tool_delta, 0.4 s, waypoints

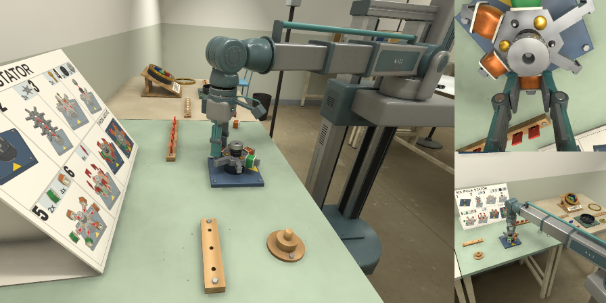R 0 295 570, -1 100 0, -38 0 -92, 25. Camera 1204, 3 47 88, 100 -7 0

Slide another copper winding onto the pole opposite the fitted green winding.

R500500500500501501515
